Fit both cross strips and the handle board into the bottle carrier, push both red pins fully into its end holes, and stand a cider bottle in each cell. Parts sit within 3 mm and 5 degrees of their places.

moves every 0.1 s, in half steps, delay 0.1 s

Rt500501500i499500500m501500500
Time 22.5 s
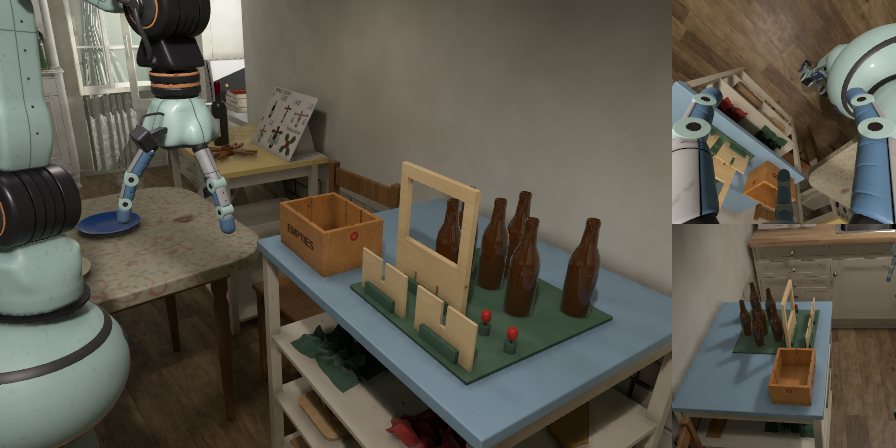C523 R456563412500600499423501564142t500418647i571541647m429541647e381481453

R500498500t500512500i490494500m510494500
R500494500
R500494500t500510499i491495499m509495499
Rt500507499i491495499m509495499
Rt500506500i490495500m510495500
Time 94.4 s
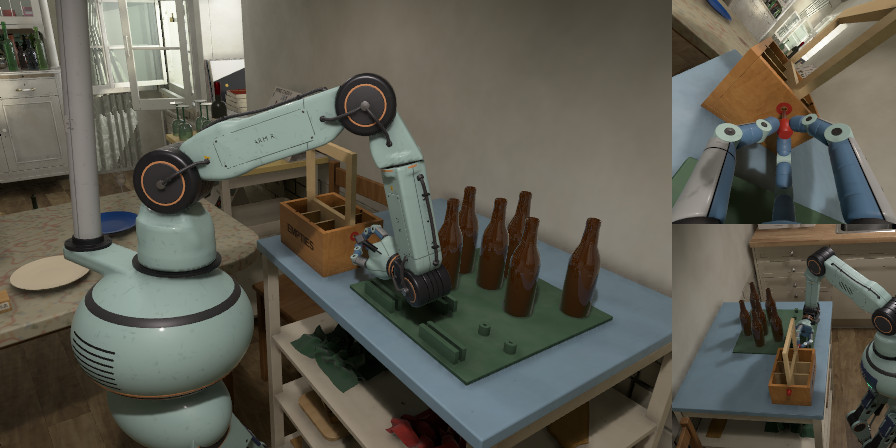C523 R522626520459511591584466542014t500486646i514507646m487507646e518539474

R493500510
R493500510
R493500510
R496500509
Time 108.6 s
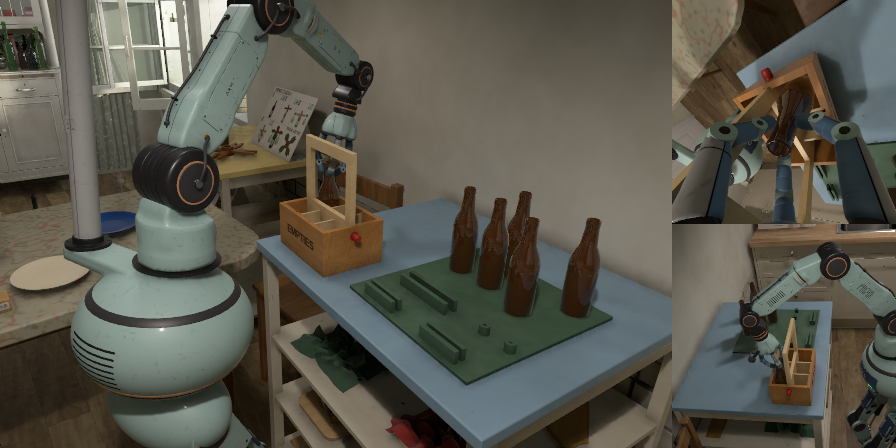C523 R500599576476596483589514456027t500480646i520512646m481511647e466501526

Rt500492500i506503500m493504500
Ri503502500
Ri501501500m497502500
hold
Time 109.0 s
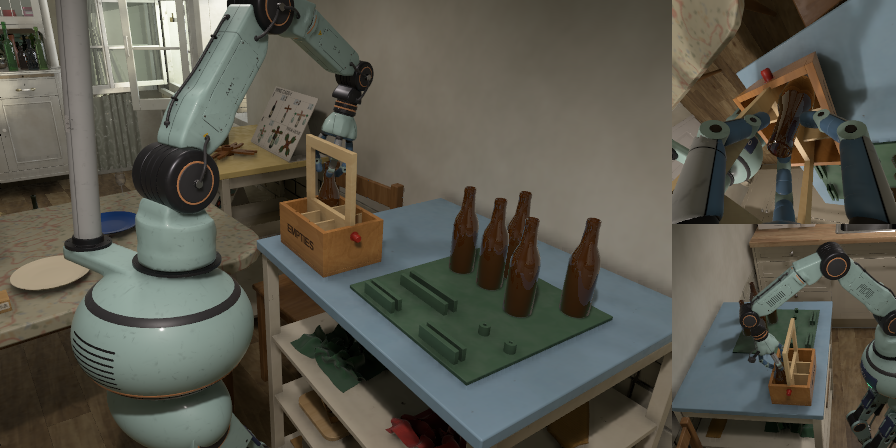C523 R500599576476596483589514456040t500472646i525515646m475514647e466501526

hold
R502490501
R504480502
R505464502
R509452500501498498500t500496500i504502500m497502500
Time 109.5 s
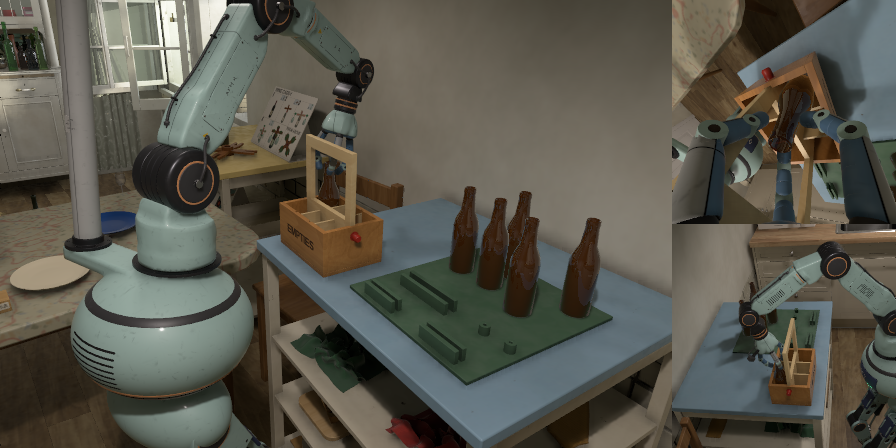C523 R500597577476596484589514457041t500472646i524515646m475514647e466501525

R525450487501492494500
R546456475500486491500i503501500
R571470460499478487500
R594480446501472483500
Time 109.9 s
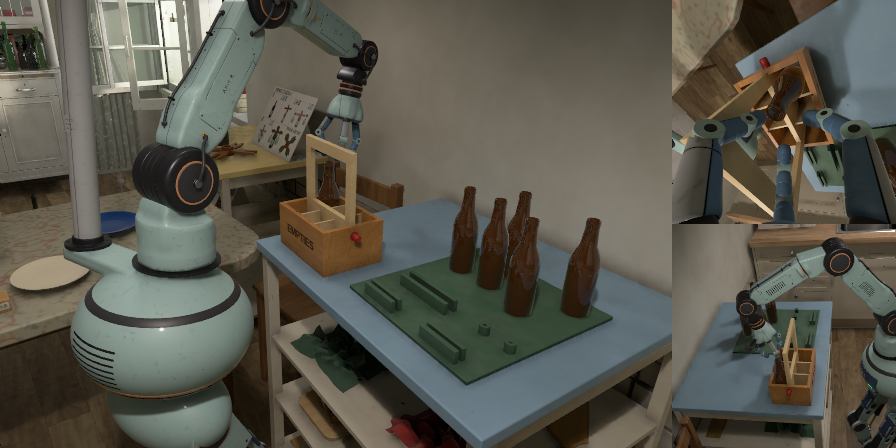C523 R506587574481597483592511462048t500468646i528516646m473516647e465499522

R605486442499468482500
R608488441497466483500
R608492441493464486500
R609496439491462491500
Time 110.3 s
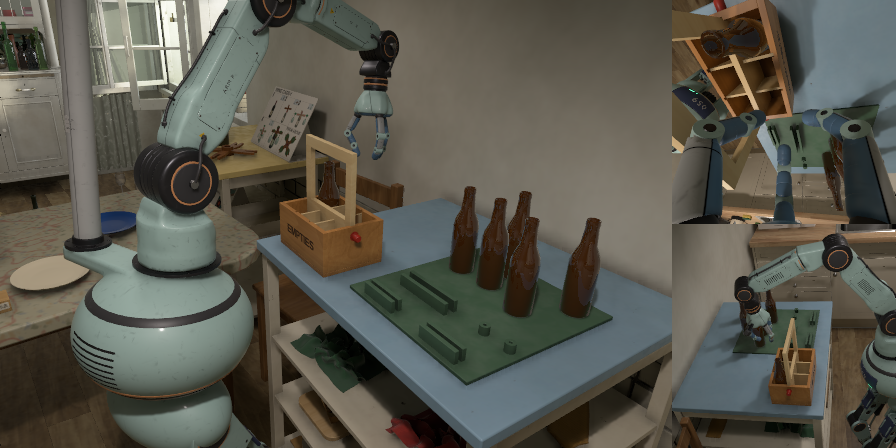C523 R529583561498598480599499484048t500468646i528516646m472516647e469498518

R609504439490460498500
R608510437490458502500
R609512433490456508500
R607510434488456512500
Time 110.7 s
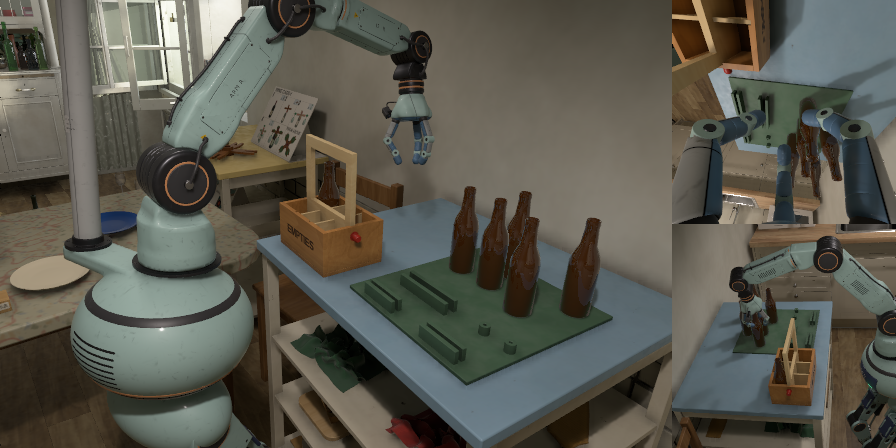C523 R553583547506596474599498514048t500468646i528516646m472516647e479503516

R604510435488454517500
R595508440490456517500
R573508456492466514500
R545508472493478510500
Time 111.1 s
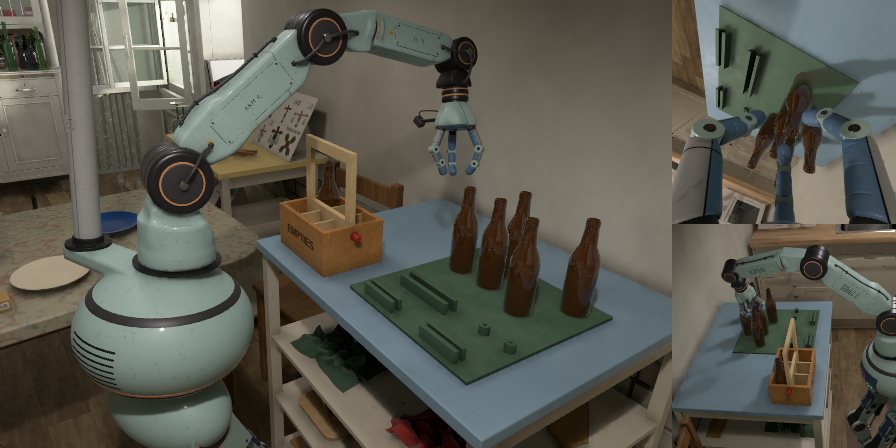C523 R575585533504595468588512546048t500468646i528516646m472516647e495517515

R521508488498490505500
R506508496500496500500
hold
hold
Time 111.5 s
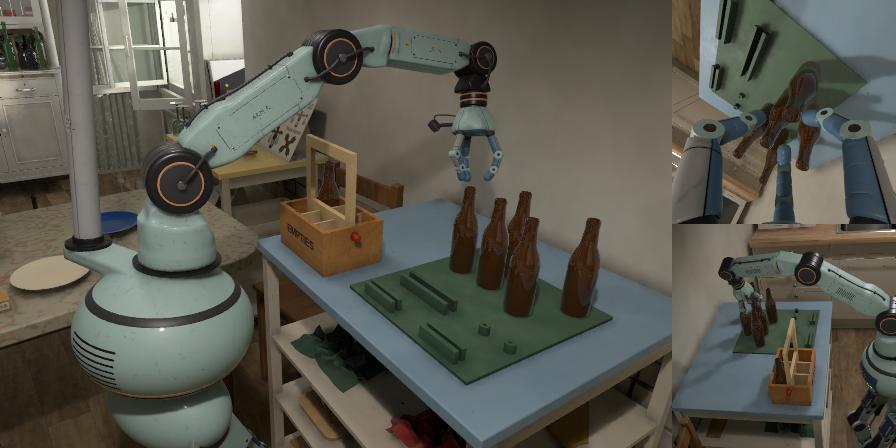C523 R581586529503594466582517554048t500468646i528516646m472516647e501523515

hold
hold
R500506500
R500514500
R500528500
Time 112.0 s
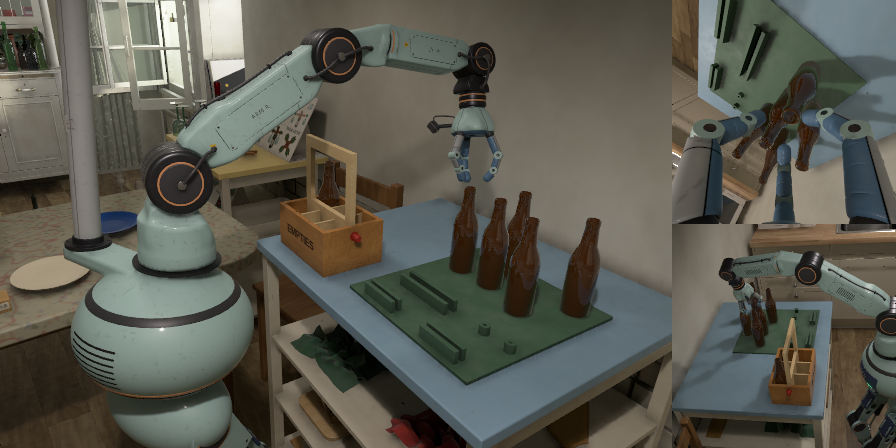C523 R581587529503594466582517555048t500468646i528516646m472516647e501523515

R500536500
R501540498
R501540498
R500532500
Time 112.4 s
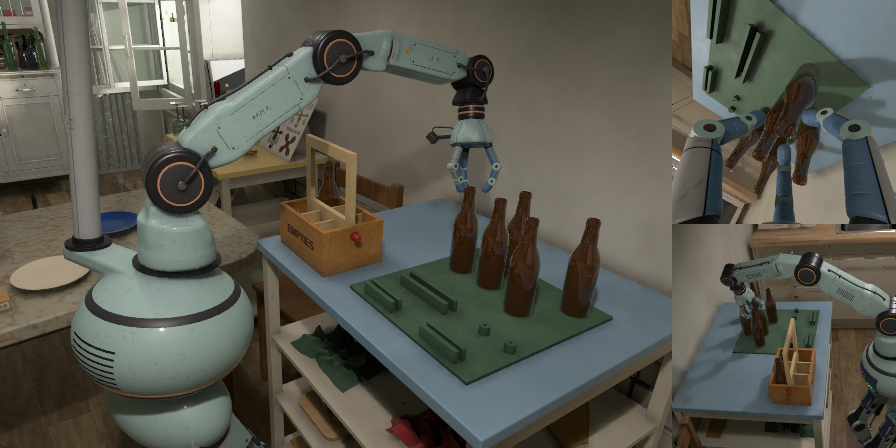C523 R581594529503594466582517555048t500468646i528516646m472516647e501524515

R499518502
R500508500
hold
hold
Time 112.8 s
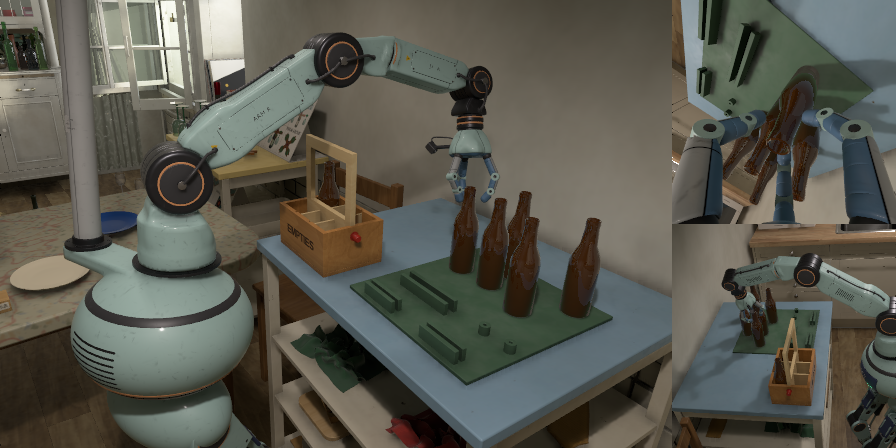C523 R581599529503594466582517555048t500468646i528516646m472516647e502525515

Rt500505500i495497500m505497500
Rt500511500i490494500m511494500
Rt500511500i490494500m511494500
Rt500511500i490494500m511493500
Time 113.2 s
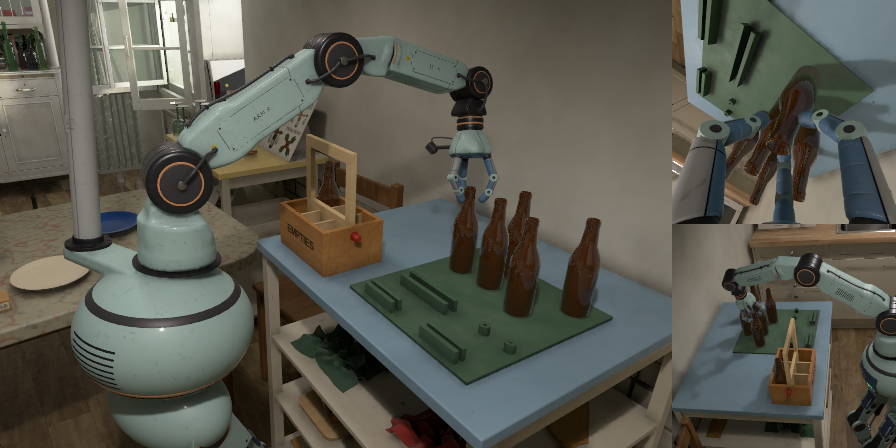C523 R581599529503594466582517555034t500475646i522513647m478513647e502525515

Rt500501500i497499499m503498499
Rt500503498i493496496m507496496
Rt500508495i488493493m512493492
Rt500510495i486492493m514492492
